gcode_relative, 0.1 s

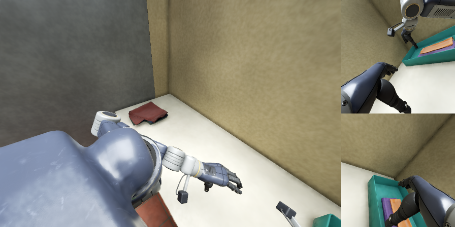R 434 -181 232, 33 -24 -91, 75 -51 41, 96, tips 15 -12 123, 21 102 125, 4 106 125, -13 107 122, -28 104 102. L 344 99 213, 30 -31 -90, -63 64 -43, 96, tips 15 13 123, 21 -105 124, 4 -106 125, -13 -107 121, -27 -101 104. Base. Head 54 37. Camera 83 72 715, 46 65 -61, 81 -58 0

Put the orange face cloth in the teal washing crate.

M2
